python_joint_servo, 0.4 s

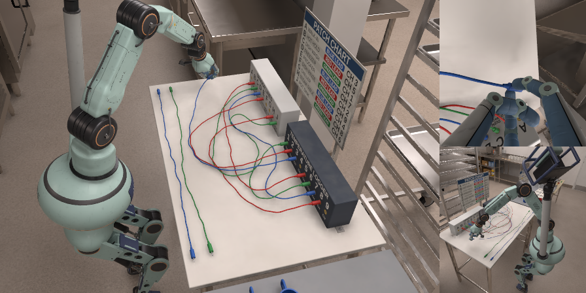R joints -41 25 99 -13 24 9, 444 403 72, 32 29 -90, 68 59 43, 17, tips 0 28 101, 11 2 143, -11 1 143. Torso joints 222. Base. Camera 132 -1050 1037, 18 71 -68, 97 -24 0
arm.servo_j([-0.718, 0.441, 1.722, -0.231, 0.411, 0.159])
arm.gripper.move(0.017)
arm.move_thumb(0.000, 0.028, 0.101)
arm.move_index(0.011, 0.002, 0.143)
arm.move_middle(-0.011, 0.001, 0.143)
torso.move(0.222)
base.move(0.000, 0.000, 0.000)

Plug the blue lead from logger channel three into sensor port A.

arm.servo_j([-0.707, 0.511, 1.565, -0.445, 0.539, 0.606])
arm.gripper.move(0.002)
arm.move_index(-0.008, 0.000, 0.132)
arm.move_middle(0.007, 0.000, 0.132)
